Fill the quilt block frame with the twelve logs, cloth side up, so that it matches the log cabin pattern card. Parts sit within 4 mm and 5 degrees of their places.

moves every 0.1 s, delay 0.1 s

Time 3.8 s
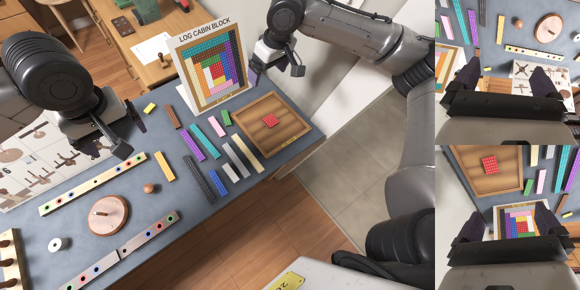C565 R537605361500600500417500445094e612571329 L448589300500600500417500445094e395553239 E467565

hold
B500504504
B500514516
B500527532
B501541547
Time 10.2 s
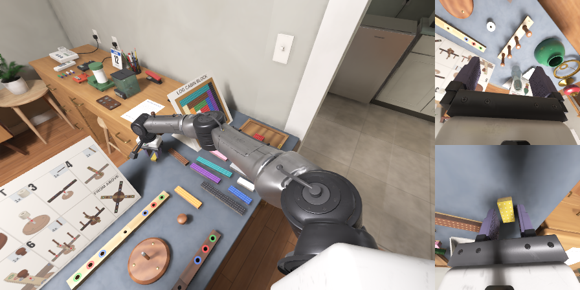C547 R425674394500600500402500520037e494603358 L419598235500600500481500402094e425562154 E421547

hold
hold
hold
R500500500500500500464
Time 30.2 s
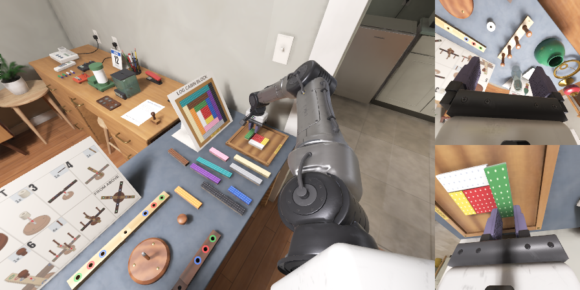C547 R547669432500600500420500560025e565571372 L419599235500600500481500402094e425563154 E421547

R502508499
R502506499500501500500
R500505500
R500503500
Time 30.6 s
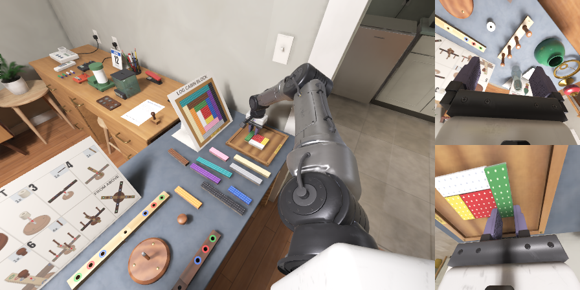C547 R547673432500600500420500560025e563573373 L419599235500600500481500402094e425563154 E421547

hold
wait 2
R500500500500500500513
hold
hold
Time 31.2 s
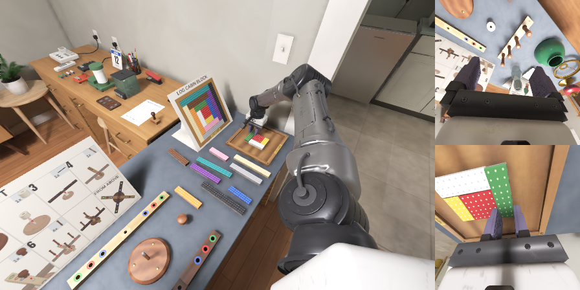C547 R547673432500600500420500560025e563573373 L419599235500600500481500402094e425563154 E421547

hold
hold
hold
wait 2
R498493493500496500500
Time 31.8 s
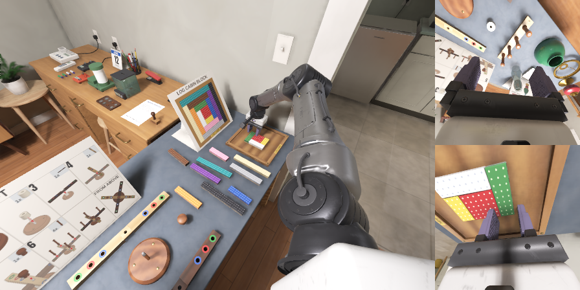C547 R547673432500600500420500560038e563573373 L419599235500600500481500402094e425563154 E421547

R495485483500491500500
R491482467500484500500
R487485453500477500500
R483489441500471500500
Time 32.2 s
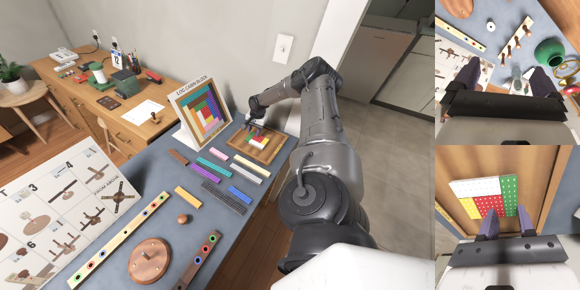C547 R545669425500600500413500550038e569566371 L419599235500600500481500402094e425563154 E421547

R481494436499468500500
R480498434499467500500e511479491
R481500433499467501500
R481500432499467501500
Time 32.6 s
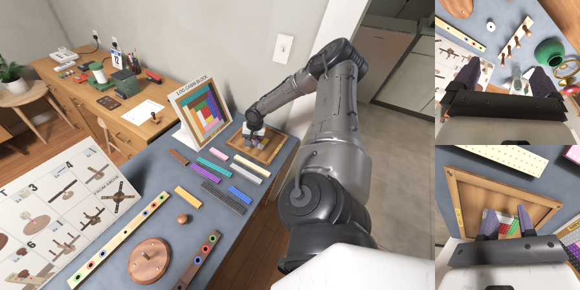C547 R539665404501600500401500515038e575555367 L419599235500600500481500402094e425563154 E421547

R481500432499467500500
R480501433499467500500
R481504433499467500500e495507504
R482507436499469500500
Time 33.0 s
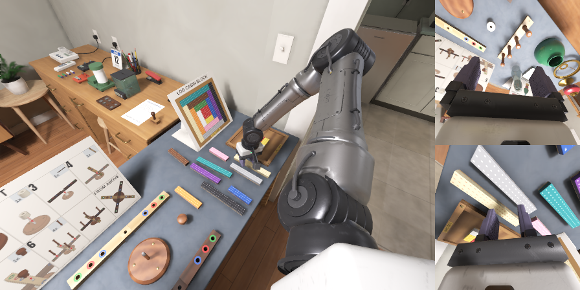C547 R530665373500600500407500463038e574550366 L419598235500600500481500402094e425562154 E421547

R483508442500472500500
R486510453500477500500
R490510465500483500500
R495508480499490500500
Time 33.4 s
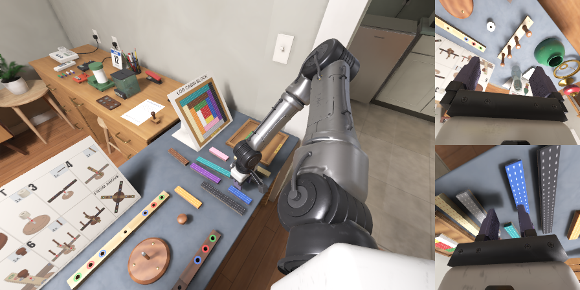C547 R524667351500600500427500432038e570557369 L419598235500600500481500402094e425562154 E421547

R498505490499495500500
R499503497
hold
R500500500
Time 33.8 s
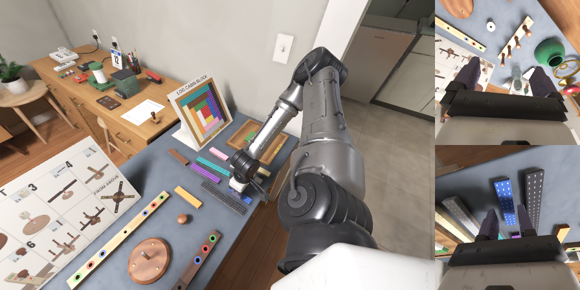C547 R522670343500600500437500423038e567562371 L419598235500600500481500402094e425562154 E421547

hold
R500501500
R500508500
R500514500
R500514500
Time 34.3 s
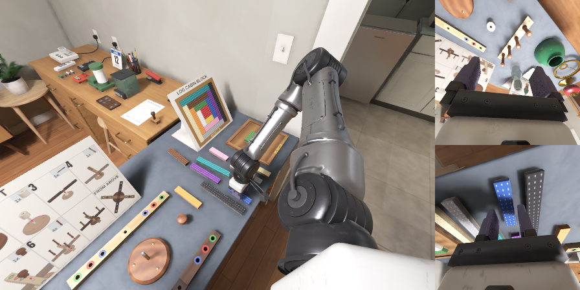C547 R522671343500600499437499423038e566563371 L419598235500600500481500402094e425562154 E421547

R501509501
R501504501501501500500
hold
R499500500500500500500
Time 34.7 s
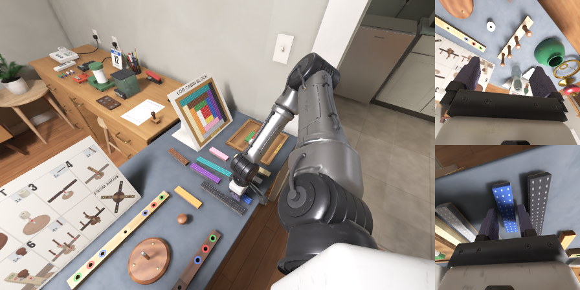C547 R522676343500600500436500423038e565566372 L419598235500600500481500402094e425562154 E421547

hold
hold
R500500500500500500463
hold
hold
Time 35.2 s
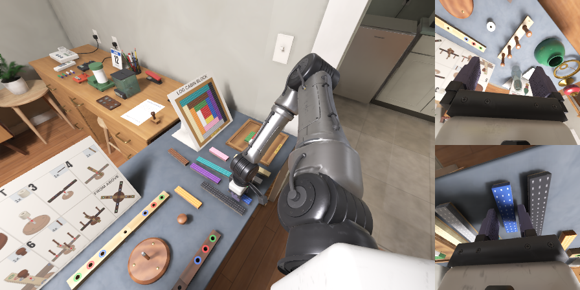C547 R522676343500600500436500423038e564566372 L419598235500600500481500402094e425562154 E421547

hold
hold
hold
R500498500
